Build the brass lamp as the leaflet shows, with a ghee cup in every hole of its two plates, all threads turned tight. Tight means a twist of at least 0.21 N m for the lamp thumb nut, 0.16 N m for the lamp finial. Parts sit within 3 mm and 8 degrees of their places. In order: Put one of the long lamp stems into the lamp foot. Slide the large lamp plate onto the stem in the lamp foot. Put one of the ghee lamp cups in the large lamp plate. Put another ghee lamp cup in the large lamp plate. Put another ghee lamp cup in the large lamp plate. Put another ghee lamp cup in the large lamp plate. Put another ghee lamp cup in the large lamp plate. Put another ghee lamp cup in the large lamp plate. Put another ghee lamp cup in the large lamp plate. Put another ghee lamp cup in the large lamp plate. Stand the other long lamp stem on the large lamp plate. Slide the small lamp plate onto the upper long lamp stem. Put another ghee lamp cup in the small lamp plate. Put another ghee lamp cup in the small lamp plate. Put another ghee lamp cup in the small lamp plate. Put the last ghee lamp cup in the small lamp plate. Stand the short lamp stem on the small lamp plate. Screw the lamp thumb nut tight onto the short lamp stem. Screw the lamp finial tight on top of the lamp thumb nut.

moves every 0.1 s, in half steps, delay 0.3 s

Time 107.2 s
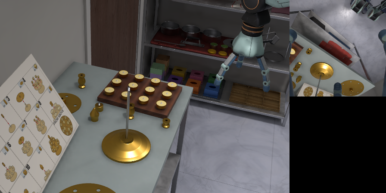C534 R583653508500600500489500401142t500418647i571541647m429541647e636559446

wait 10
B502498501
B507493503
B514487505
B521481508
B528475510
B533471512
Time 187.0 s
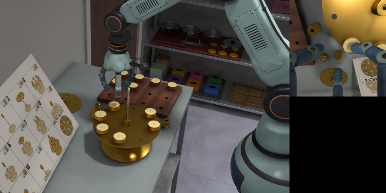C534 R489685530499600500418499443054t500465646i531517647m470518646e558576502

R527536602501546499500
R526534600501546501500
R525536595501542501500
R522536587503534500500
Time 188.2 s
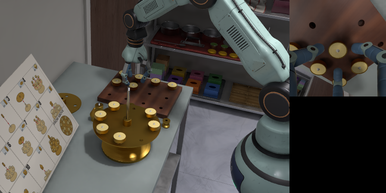C534 R502706580500600500401500512054t500465646i531517647m470518646e553594530

R500502500t500505500i495497500m504497500
R501514501t500501500i498499500m501499500
R501524501t500504499i493496498m506496498
R501524501t500504500i496498500m504498500
R500518500
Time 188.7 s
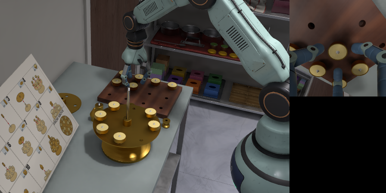C534 R501707580500600501401500512050t500467646i529516647m471517646e552595531

R500512500t500503501i497499501m502499501
R500508500t500504501m503498501
Rt500503499i496498498m504498499
Rt500506498i491495497m509495497
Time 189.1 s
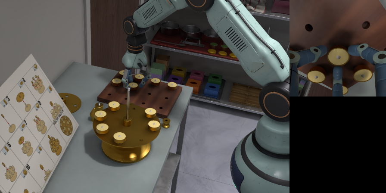C534 R502712580500600501401500512041t500471646i525514646m475515646e551596532

Rt500509496i487493494m512493494
Ri489493495m511493495
R500496500t500507497i490494496m510494496
R500480500t500506498i491495497m509495497
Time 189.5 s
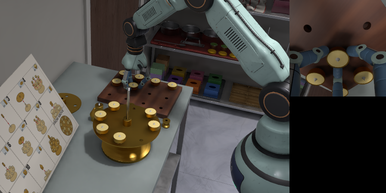C534 R502713580500600501401500512035t500474646i522513646m477513646e551597532

R501464496i492496497m508496497
R504452480500496500500t500505498
R510446458500492500500i493496497
R517444432500488500500m507496497
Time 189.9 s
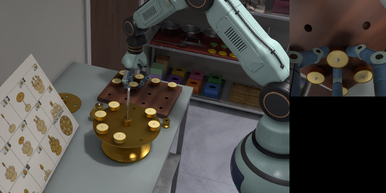C534 R502711580500600501401500512034t500475646i521512646m478512646e552596531

R522444412499484499500i493496498
R524444404499482499500
R525448402499480499500m507497498
R526452398499478499500t500505499
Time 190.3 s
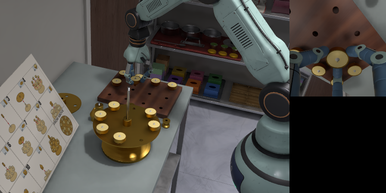C534 R504700572500600501400499507034t500475646i521512646m478512646e556586524

R525458397499478499500
R525462394499476499500
R525466394499476499500
R525470391499476499500
